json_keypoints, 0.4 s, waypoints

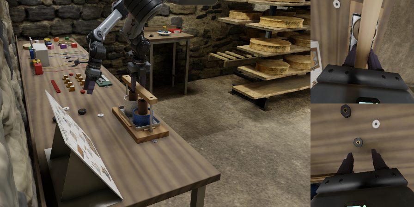R 505 -79 123, 31 9 -95, 28 -96 0, 55. L 269 114 195, 4 -16 -99, -97 -24 0, 35. Base. Camera 458 1302 653, -20 -89 -41, -98 22 1
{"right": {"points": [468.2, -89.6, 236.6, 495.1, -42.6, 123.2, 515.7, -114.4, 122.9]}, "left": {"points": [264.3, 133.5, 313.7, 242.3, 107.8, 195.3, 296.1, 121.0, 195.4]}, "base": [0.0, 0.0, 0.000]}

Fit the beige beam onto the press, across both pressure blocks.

{"right": {"points": [468.4, -89.4, 236.6, 495.4, -42.5, 123.2, 515.9, -114.3, 122.9]}, "left": {"points": [264.0, 133.8, 303.1, 259.2, 112.3, 184.7, 278.6, 117.1, 184.8]}}
